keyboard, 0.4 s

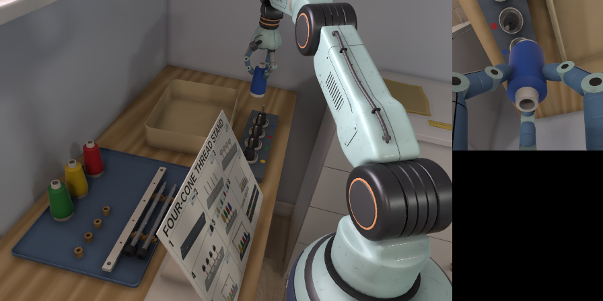R 166 509 1089, 1 100 3, -49 -2 87, 38, tips 0 -28 146, 23 13 146, -23 14 146. Base. Camera 751, 6 61 79, 99 -10 0

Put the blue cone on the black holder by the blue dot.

> d30 f25 w22 e2 x15
